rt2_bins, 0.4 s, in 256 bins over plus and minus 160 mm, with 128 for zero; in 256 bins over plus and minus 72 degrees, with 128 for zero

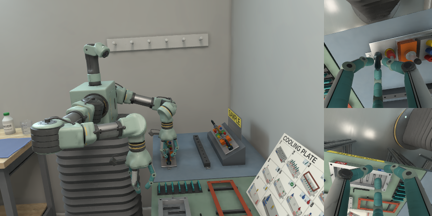R 259 -463 985, 0 0 -100, 31 95 0, 30, tips 0 -22 147, 20 12 147, -20 12 147. L 379 -52 919, 0 0 -100, -30 95 0, 21, tips 0 19 147, 16 -10 146, -15 -9 146. Base. Camera 347 -1332 1502, 1 97 -25, 100 -2 -6

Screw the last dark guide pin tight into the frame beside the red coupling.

0 128 128 128 128 128 128 202 128 128 128 128 128 128 128 128 128 128 128 128 128 128 128 221 128 126 128 127 129 128 128 128 128 128 128 128
